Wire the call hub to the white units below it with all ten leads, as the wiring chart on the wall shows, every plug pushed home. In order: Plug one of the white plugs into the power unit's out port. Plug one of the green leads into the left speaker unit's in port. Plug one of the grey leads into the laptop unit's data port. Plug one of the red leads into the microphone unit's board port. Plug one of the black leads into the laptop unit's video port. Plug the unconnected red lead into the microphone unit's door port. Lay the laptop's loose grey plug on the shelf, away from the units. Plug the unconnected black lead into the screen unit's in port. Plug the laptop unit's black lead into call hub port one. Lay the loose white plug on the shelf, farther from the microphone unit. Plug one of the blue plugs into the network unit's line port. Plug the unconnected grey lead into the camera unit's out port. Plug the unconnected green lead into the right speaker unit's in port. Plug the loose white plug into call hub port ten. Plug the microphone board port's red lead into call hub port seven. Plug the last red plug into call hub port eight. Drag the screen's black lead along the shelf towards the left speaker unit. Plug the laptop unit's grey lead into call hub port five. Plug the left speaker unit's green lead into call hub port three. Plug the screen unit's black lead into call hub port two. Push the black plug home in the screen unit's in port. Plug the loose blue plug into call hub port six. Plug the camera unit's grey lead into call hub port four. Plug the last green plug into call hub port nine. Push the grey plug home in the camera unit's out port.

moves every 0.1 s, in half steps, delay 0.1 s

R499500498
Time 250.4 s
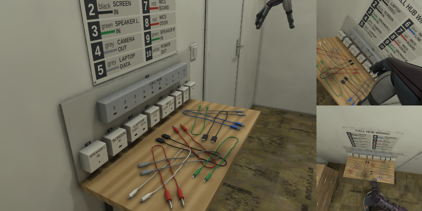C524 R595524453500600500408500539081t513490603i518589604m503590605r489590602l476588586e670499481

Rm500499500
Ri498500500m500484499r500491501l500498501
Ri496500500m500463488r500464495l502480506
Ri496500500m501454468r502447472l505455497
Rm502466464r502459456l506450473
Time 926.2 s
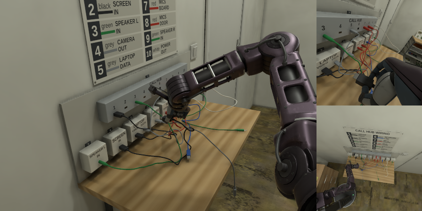C524 R504596434467593517546500589009t517524592i515553593m505538553r491535547l482535543e572534396

Re488494497
hold
hold
hold
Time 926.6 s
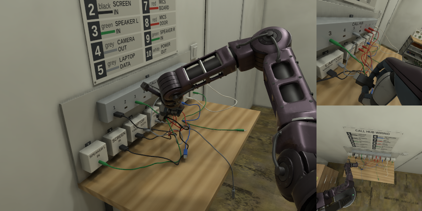C524 R501594434468593518548500588009t517524592i515553593m505538553r491535547l482535543e567532395

hold
hold
R502498499
hold
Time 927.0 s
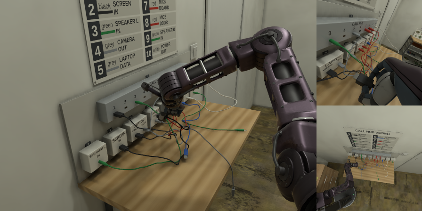C524 R501594434467593517548500588009t517524592i515553593m505538553r491535547l482535543e567532395

hold
R499498498
hold
hold
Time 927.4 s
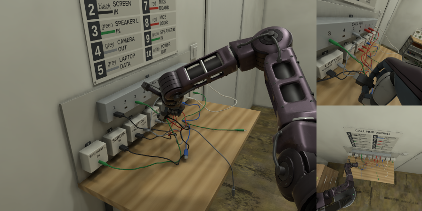C524 R501594434467593517548500588009t517524592i515553593m505538553r491535547l482535543e568532395

hold
hold
hold
hold
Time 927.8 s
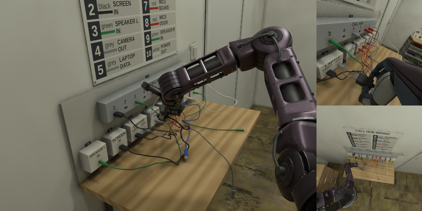C524 R501594434467593517548500588009t517524592i515553593m505538553r491535547l482535543e568532395

hold
hold
hold
hold
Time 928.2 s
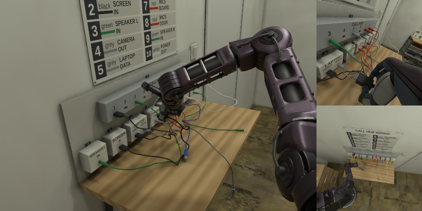C524 R501594434467593517548500588009t517524592i515553593m505538553r491535547l482535543e567532395

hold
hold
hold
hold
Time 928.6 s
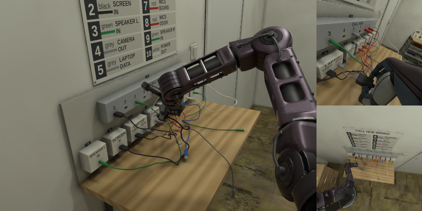C524 R501594434467593517548500588009t517524592i515553593m505538553r491535547l482535543e567532395

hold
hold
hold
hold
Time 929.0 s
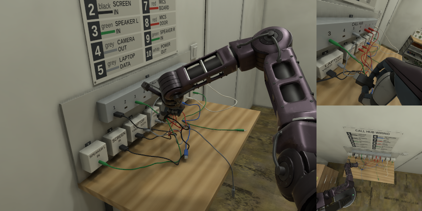C524 R501594434467593517548500588009t517524592i515553593m505538553r491535547l482535543e568532395

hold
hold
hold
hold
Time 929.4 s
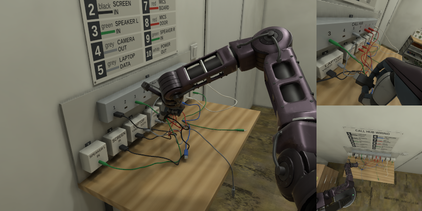C524 R501594434467593517548500588009t517524592i515553593m505538553r491535547l482535543e568532395

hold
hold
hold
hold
